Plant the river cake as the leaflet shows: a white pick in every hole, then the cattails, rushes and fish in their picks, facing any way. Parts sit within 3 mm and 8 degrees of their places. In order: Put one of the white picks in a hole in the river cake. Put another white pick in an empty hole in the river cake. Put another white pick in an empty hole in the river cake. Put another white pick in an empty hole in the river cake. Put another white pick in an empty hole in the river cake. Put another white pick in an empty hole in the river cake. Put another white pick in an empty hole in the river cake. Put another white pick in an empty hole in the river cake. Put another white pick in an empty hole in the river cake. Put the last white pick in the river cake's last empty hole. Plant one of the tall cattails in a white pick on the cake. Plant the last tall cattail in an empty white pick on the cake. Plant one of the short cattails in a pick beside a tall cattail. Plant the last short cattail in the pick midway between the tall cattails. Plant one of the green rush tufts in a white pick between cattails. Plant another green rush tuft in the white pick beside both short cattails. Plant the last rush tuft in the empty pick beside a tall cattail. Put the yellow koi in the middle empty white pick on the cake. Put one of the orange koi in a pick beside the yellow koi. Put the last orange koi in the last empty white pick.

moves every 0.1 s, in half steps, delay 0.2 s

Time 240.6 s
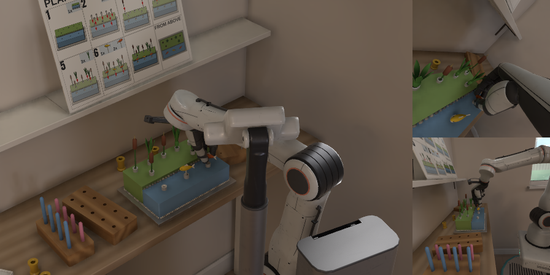C535 R495793641512599506532491594006t521551677i534578678m509579679r486561579l469560572e551722529

Rt500500501i500500501m500499500
R500498500t500499500i500501500m500501500
Rt500499500i500502500m500502500
Rt500499499i500503499m500503499
Rt500498500i500503500m500503500
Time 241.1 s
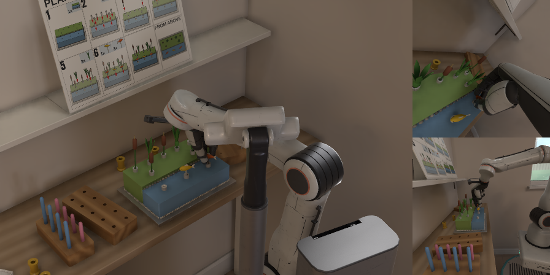C535 R495793641512599506532491594009t521549677i534578678m509580679r486561579l469560572e551722529

Rt500492500i500509500m500509500r500497504l501498505
Rt500492500i500511500m500510500r500496505l500498504
Rt500495500r500497509l501497508
Ri500504500m500503499r500499507l500499505
